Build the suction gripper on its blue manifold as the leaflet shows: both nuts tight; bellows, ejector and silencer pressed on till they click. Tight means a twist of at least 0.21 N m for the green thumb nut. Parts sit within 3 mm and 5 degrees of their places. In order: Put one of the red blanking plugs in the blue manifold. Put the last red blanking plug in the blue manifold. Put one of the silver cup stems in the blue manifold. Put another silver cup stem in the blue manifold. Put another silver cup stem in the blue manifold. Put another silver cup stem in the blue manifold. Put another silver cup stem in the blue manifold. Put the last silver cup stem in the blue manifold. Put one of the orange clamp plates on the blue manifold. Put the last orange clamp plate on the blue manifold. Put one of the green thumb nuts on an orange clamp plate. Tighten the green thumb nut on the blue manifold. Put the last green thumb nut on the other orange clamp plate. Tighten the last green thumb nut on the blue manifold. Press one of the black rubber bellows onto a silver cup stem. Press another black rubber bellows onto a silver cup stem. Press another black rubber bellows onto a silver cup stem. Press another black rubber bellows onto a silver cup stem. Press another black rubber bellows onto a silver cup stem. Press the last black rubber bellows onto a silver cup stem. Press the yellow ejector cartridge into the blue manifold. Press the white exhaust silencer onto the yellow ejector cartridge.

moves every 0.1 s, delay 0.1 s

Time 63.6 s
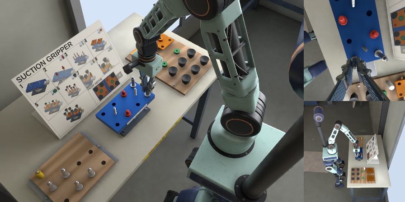C555 R491718418500600500422500563012e525580372

hold
hold
hold
R500500500500500500516
hold
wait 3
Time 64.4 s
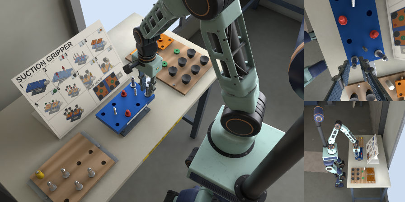C555 R491718418500600500422500563028e525580372

R500493500
R500482500
R500468500
R500456499
R493460487
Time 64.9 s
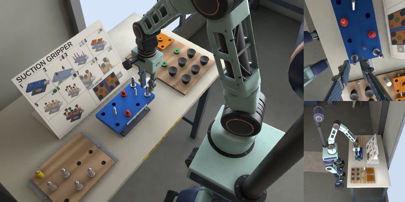C555 R491707418500600500422500563028e534575368

R482475471
R473490460
R470499455
R471504454
R471507455
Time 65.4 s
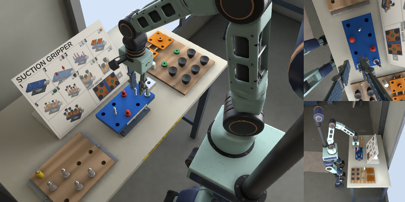C555 R481698402500600500422500563028e538573362

R471509456
R471511455
R472511455
R472512456e479507486
R472513456e476509484
